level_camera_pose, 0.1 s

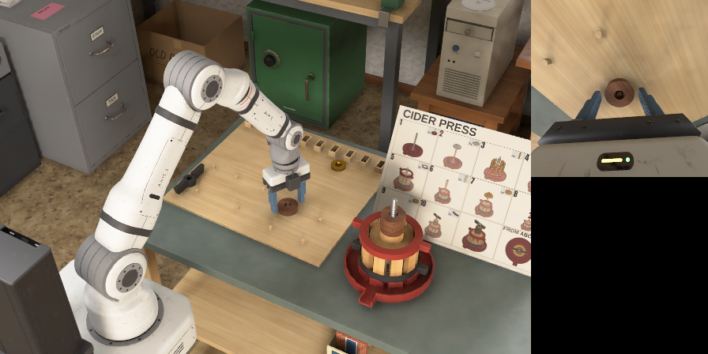R -6 1272 1380, 0 100 0, 89 0 46, 68. Base. Camera 1303, -3 65 76, 100 5 0
R498818595500600500589500546068 B500500500

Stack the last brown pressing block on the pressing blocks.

R499820595500600500589500546068
